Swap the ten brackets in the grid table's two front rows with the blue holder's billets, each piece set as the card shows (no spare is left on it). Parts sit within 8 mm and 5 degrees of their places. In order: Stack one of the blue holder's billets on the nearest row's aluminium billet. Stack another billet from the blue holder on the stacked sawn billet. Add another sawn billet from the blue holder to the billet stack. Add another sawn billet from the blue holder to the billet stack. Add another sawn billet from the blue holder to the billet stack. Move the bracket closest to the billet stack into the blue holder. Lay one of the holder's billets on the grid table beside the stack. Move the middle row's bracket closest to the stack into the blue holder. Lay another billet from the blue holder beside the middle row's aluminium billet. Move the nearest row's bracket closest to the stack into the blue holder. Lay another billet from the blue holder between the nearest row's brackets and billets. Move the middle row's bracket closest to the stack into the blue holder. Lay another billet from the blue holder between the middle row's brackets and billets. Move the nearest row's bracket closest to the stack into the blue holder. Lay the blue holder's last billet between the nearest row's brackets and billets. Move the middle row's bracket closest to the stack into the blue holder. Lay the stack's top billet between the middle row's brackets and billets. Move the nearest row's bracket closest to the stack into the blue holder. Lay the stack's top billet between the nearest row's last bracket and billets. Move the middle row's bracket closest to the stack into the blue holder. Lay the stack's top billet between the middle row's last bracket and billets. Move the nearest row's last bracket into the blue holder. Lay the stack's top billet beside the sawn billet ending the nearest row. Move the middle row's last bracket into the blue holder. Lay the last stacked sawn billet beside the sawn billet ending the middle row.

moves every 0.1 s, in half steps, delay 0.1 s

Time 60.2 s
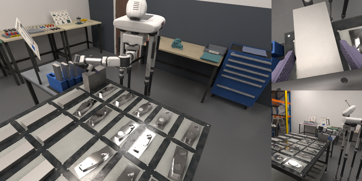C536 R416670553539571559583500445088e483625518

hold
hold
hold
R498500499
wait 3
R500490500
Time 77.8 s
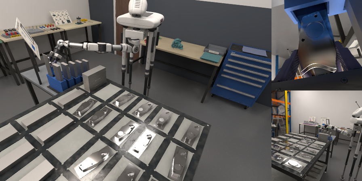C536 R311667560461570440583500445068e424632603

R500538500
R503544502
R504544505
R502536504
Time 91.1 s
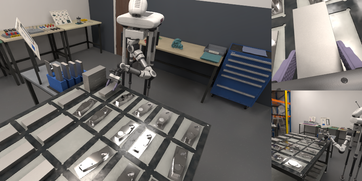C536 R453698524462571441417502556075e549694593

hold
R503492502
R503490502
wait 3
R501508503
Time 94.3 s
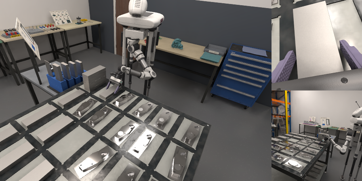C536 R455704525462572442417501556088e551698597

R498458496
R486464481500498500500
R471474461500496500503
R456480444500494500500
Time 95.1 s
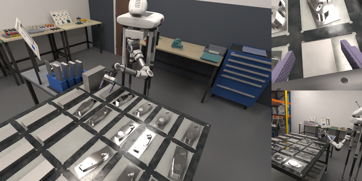C536 R441692507465572440414501551091e534685576

R436488420497492501500
R434488422499492502500
R436490423500492500500
R439490423498492499500
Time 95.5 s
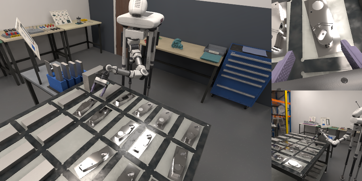C536 R427689490468572438411501546091e518676567

R439490425497494501500
R449492436497494501500
R460494449
R473496465499496502500
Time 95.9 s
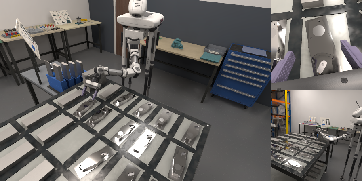C536 R415687475472571436409501542091e502668562

R483496479
hold
R499500497498500499500
R501500498
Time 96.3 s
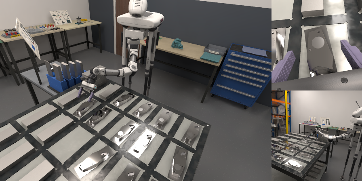C536 R412687471472571435409501540091e499667562

hold
R500502500
R500518500
R501538498500498500500
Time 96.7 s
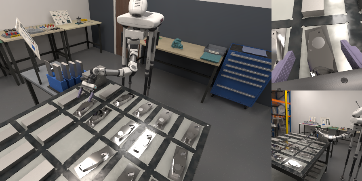C536 R412688471472571435409501541091e499667562

R501558498
R500568500
R500562500
R500546500
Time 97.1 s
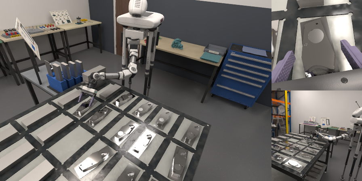C536 R412701471473571435408502540091e498673564

R500524500
hold
R500500500
R500500500500500500460
R500500500500500500460
R500500500500500500460
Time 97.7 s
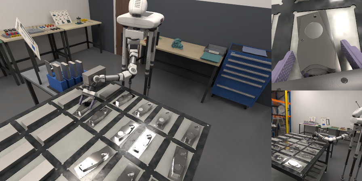C536 R412704471473571435408501540091e498675564

hold
R500500500500500500460
R499500502500500500490
R499496502500500500490
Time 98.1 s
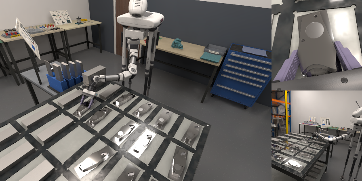C536 R412704471473571435408502540068e498675564

R500484500500500500490
R500468500
R500448500
R501440503
R502458501
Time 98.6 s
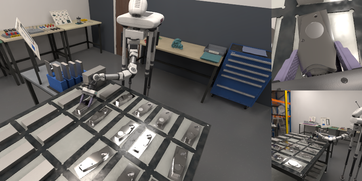C536 R412698471473571435408502540068e498671563

hold
hold
hold
R496488507498502499500
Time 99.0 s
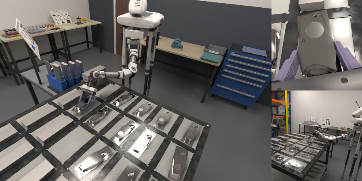C536 R412695471473571435408502540068e498670563

R489480512496506495500
R479468520494512491500
R469458528492516487500
R460446538488520482500
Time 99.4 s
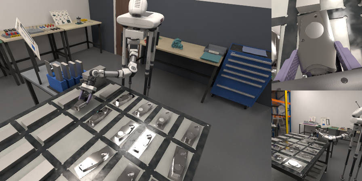C536 R409690473473571435411507545068e497667562

R453438545486526478500
R450434549487528477500
R450432549487526477500
R450432549487526477500
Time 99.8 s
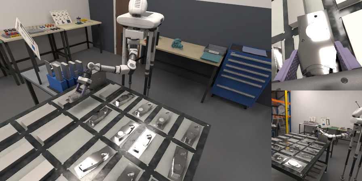C536 R399678483472569434424526559068e493658560

R452434550487526477500
R453436552486526478500
R454436554486526478500
R453438555487528477500
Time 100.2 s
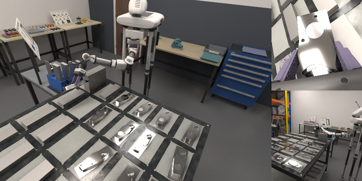C536 R388664494471568433443544569068e487647560

R456438555487528477500
R456440557486526478500
R458440559486526478500
R457442560487526477500
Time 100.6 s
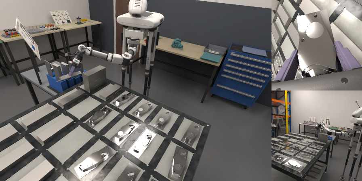C536 R378652506469567433467559574068e480637561

R459444561487526477500
R460446560486528478500
R463448559486528478500e466466515
R461452561487526477500
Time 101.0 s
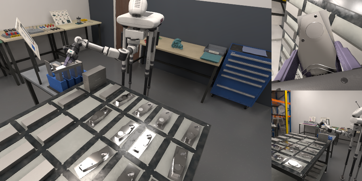C536 R368640518467566433493569572068e472628564

R461454561487526477500
R461456561484526477500
R463460562486526478500
R464466560486528478500
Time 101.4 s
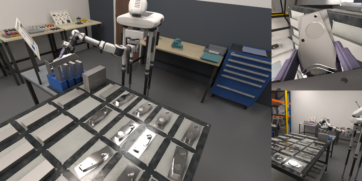C536 R360631531466566433520575563068e464620569

R467472560486528478500
R467478560486526478500
R465484559487526477500
R466490557487526477500
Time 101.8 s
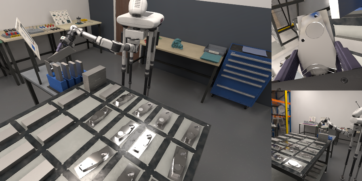C536 R352626544464566434545574550068e458615575

R468494555486526478500
R470502552486528478500
R471506550487528477500
R470512548487526477500
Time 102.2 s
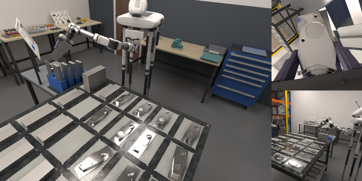C536 R345627555462566435566568531068e451612580

R470516548486526478500
R474522543486526478500e474510517
R476526539486526478500
R477532535487526477500
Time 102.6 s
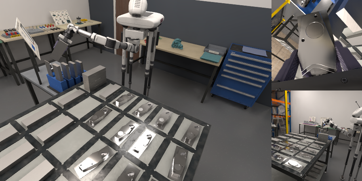C536 R338632565461567437582557510068e446614584

R476534532487528477500
R475536529486528478500
R477540523486526478500
R477544520487526477500
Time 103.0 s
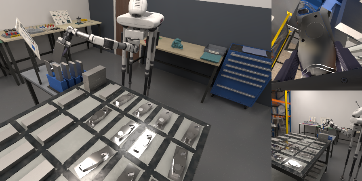C536 R332640571460568438590541488068e441616587

R476546518487526477500
R477546516486528478500
R479548513486526478500
R481548511486526478500
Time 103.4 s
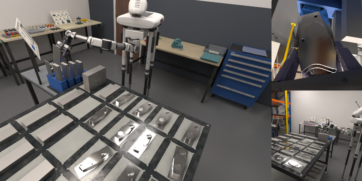C536 R327651574461569439591522466068e437620590

R481548511486526478500
R483542510489522481500
R487534508491518484500
R491520506494514491500
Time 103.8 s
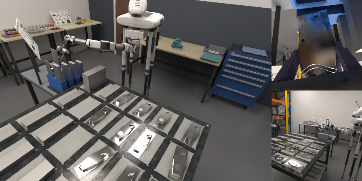C536 R323662576462570440586504449068e433624592

R495510504496508495500
R499502502
hold
R502496501497500501500
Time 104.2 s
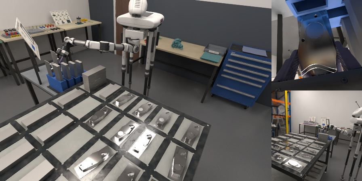C536 R322665577461571441583500445068e432624593

hold
hold
R502506501
R503518499
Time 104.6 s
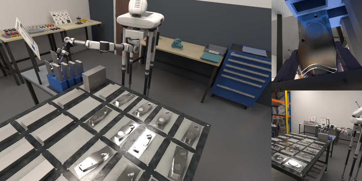C536 R322665577461570440583499445068e432625593

R503526499
R501524498
R498520496
R497520493
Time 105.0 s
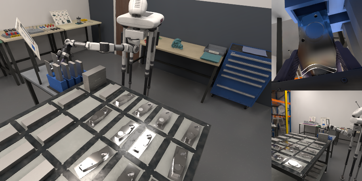C536 R322671576461570440583499445068e432627592

R499528497
R502538501
R502544504
R502544504
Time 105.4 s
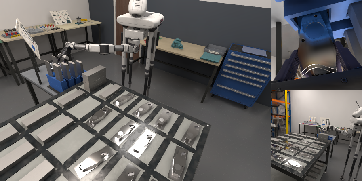C536 R321678575461570440583499445068e432631592

R504536505
R502524504
R501510503
hold
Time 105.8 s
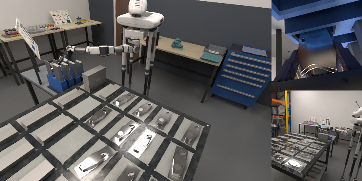C536 R322686576461570440583499445068e431634592

R502498501
hold
R502502501500500500514
hold
hold
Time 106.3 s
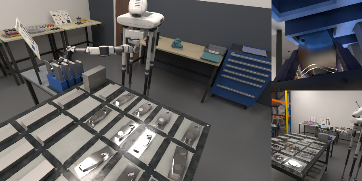C536 R322686576461570440583500445077e432634591

hold
R500500500
R504494505e502504497
R509484511
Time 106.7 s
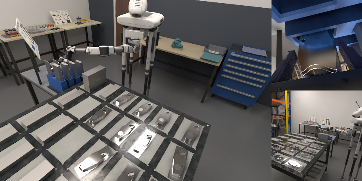C536 R322686577461570440583499445082e432635591

R514472522
R519464532
R520472545
R519484554500500500514
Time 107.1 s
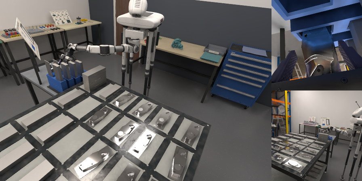C536 R326680583461570440583499445082e433630590

R527496567
R538500579
R553502582
R563506581
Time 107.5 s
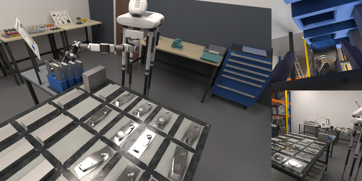C536 R334679600460570440583499444096e434627590

R572508573
R580508561e515496486
R585508531
R589510500
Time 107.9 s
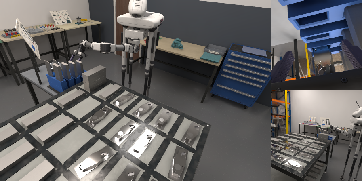C536 R350681613460569440583499444096e437626587

R588508470
R583508452
R569508448e568496449
R555506455e558500460
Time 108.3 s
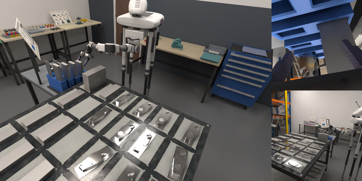C536 R368683605460570440583499444096e451624576

R537504467
R522502478
hold
R504500498501500498500
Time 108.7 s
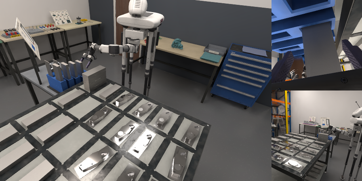C536 R373684600461570440583499445096e457623572

hold
R500500500
R497502498
R492514490
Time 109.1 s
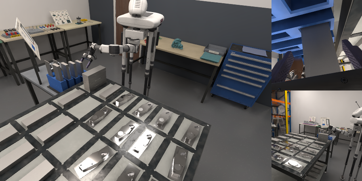C536 R373684600461570440583499445096e457623572

R487526479
R480536469
R477540465
R481536470
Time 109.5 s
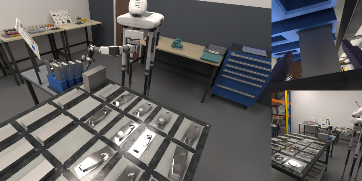C536 R369691593462570440583499445096e457627571

R486524478
R492512490
R497504498
hold
